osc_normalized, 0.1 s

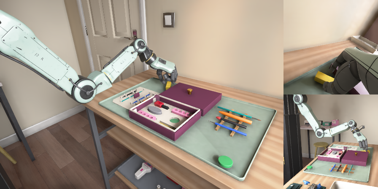R 767 92 46, 24 13 -96, 70 -71 8, 19, tips 20 30 149, 20 82 150, 8 53 89, -13 48 79. Camera 206 -623 422, 42 79 -45, 86 -50 -7

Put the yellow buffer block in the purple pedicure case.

[0.000, 0.000, -0.029, 0.000, 0.000, 0.000, 0.66, 0.000, 0.000, 0.000, 0.000, 0.000, 0.000, 0.000, 0.000, 0.000, 0.000, 0.000, 0.000]
